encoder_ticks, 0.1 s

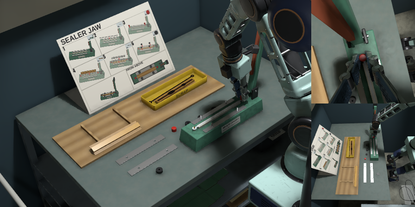R joints -16 25 -32 119 -3 36 79, 433 -155 91, 0 -26 -96, -100 -1 0, 17. Torso joints 373. Base. Camera -523 875 1151, 65 -45 -61, -61 -79 -8
1866,2327,1682,3407,2009,2455,2947,17,373,0,0,2048

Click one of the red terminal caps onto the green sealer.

1864,2328,1682,3406,2009,2456,2948,31,373,0,0,2048
